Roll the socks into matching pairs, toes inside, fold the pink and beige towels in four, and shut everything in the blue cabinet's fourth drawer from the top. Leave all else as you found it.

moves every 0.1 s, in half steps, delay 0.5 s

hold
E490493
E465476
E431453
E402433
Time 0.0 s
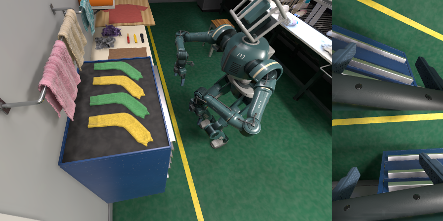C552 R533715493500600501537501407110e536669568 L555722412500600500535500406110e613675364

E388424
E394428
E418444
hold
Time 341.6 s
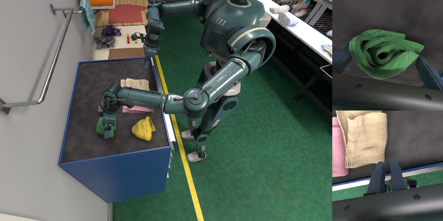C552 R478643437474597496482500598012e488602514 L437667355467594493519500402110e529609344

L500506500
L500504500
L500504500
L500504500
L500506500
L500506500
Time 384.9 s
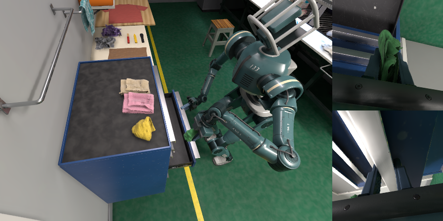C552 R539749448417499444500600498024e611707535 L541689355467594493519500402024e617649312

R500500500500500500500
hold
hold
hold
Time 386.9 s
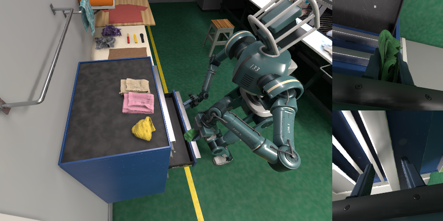C552 R544748457418500443500600500050e609702542 L541689355467594493519500402024e617649312

R502500500e552514482
R502502500e551514479
Re547514477
Re546512474
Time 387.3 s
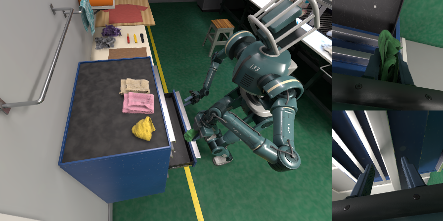C552 R546748464418500442500600499050e614699547 L541689355467594493519500402024e617649312

Re544512472
Re540510471
Re538510471
Re535508468
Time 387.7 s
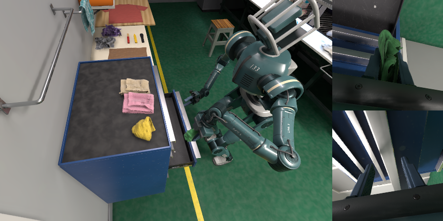C552 R546748464418499442500600499050e626702543 L541689355467594493519500402024e617649312

Re533508468
Re531508467
R502502500e529508467
Re527506467
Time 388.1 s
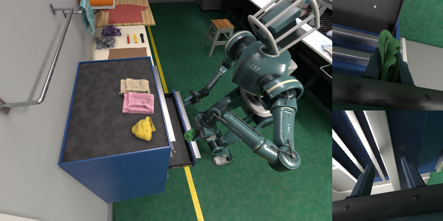C552 R546748464418499442500600499050e635704537 L541689355467594493519500402024e617649312

Re525506464
Re523506464
Re521506463
Re522504459
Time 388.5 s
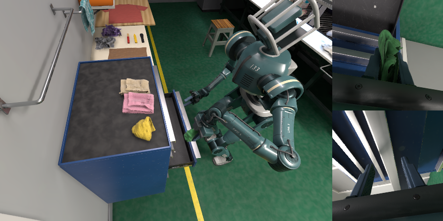C552 R546748464418499442500600499050e642706530 L541689355467594493519500402024e617649312

Re521504457
Re519504455
Re515504452
R501500506500502498460e513500464
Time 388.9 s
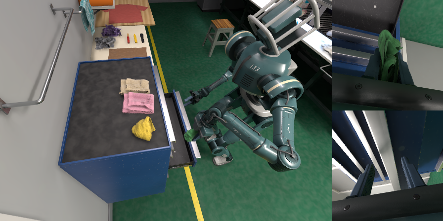C552 R546748464418499442500600499050e648708523 L541689355467594493519500402024e617649312

R504500519501502496460e511496494
R503496525502500490460e509490526
R498490520506500479463
R495478513508502471500
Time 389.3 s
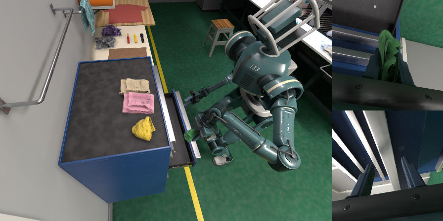C552 R546748464418499442500600499050e652709514 L541689355467594493519500402024e617649312

R496464511508504469500
R496454509508504469500
R497450506508504469500
R497452506508504469500
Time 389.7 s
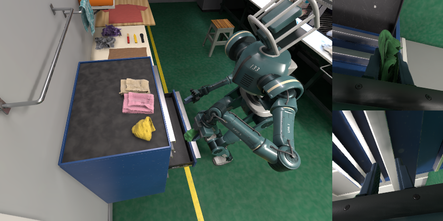C552 R546748468418505443506600501024e655708512 L541689355467594493519500402024e617649312

R497462506508504469500
R497476506510504469500
R497488506512504468500
R493496503514506470500
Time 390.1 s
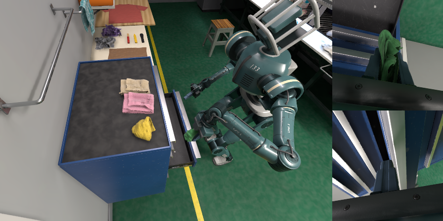C552 R545739469421528445529595506000e650700536 L541689355467594493519500402024e617649312

R488500498516508472500
R483502493516508470500
R480502490516508470500
R476502485516508470500
